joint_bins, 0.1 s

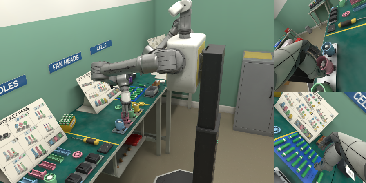R joints 75 92 -119 107 31 -8 67, 573 -499 168, 0 0 -100, 96 26 1, 56, tips 13 15 134, 25 87 136, 7 87 136, -11 43 71. L joints 78 18 -101 81 -83 94 22, 434 38 80, 0 0 -100, 56 -83 0, 48, tips 13 -19 134, 26 -82 136, 7 -82 135, -11 -46 60. Torso joints 822. Base. Camera -234 1318 863, 37 -84 -40, -92 -39 -4

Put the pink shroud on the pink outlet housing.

128 128 128 128 128 128 128 138 128 128 128 128 128 128 128 128 128 128 128 128 127 127 127 126 127 127 127 80 128 128 128 128 128 128 128 128 128 128 128 128 128 128 128 128
